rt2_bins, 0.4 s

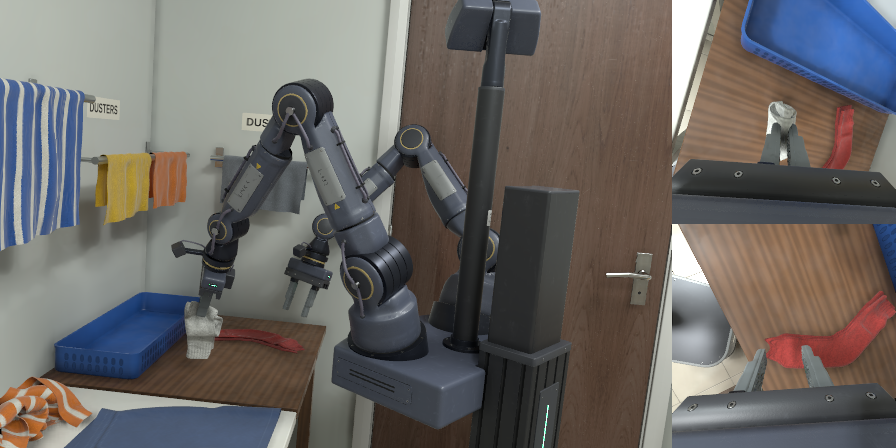R 446 36 112, 7 31 -95, 94 31 17, 44. L 453 320 152, 41 -4 -91, 74 -57 36, 8. Base. Camera -678 1130 552, 67 -73 -13, -73 -68 8

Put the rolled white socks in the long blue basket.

0 128 128 128 128 128 128 153 134 136 136 118 116 182 241 128 128 128
